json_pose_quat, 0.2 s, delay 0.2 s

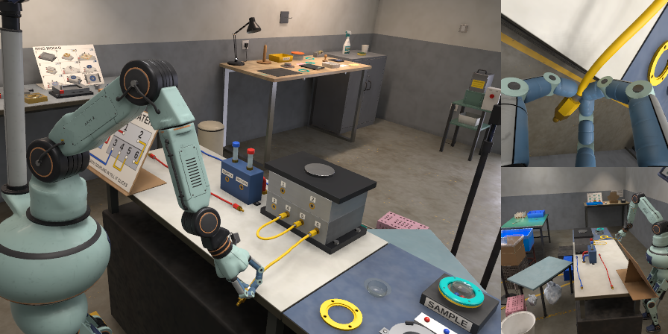R 270 -496 873, 44 -35 -83, 7 -90 43, 4, tips 0 -17 132, 5 2 132, -4 5 132. Base. Camera -357 -1106 1612, 63 66 -40, 74 -67 7
{"arm": {"position": [0.270, -0.496, 0.873], "rotation": [0.204, 0.952, 0.085, 0.211], "gripper": 0.004, "thumb": [0.000, -0.017, 0.132], "index": [0.005, 0.002, 0.132], "middle": [-0.004, 0.005, 0.132]}, "base": [0.000, 0.000, 0.000]}

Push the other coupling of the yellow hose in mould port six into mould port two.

{"arm": {"position": [0.285, -0.503, 0.887], "rotation": [0.173, 0.944, 0.183, 0.215], "gripper": 0.007, "thumb": [0.000, -0.002, 0.123], "index": [-0.013, -0.007, 0.115], "middle": [0.015, -0.009, 0.114]}}
